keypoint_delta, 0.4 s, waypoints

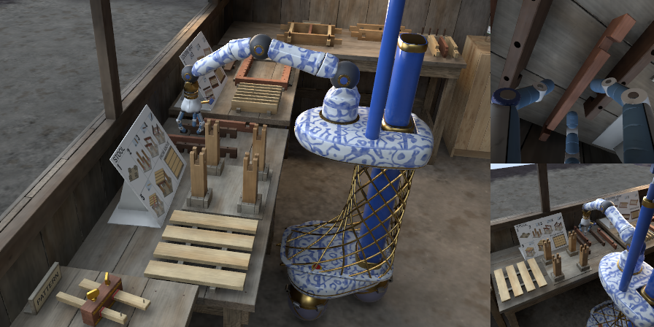R -207 992 1893, 0 100 0, -14 0 -99, 58, tips 0 -37 147, 32 18 147, -32 19 147. Base. Camera 1816, 1 53 85, 100 -3 0

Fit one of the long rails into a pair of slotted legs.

R474496485502500504500500495t500500500i500500500m500500500
